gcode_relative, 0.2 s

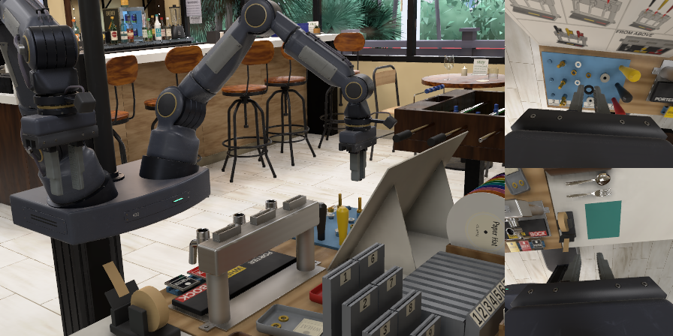R 430 -411 311, 0 0 -100, 0 -100 0, 30. L 524 373 154, 0 0 -100, 0 -100 0, 18. Base. Camera 1292 -951 579, -63 74 -25, 77 64 -4

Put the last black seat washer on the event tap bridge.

T2 G91 G1 X-8.6 Y-54.1 Z16.3 A0.0 B0.0 C0.0 S0.3
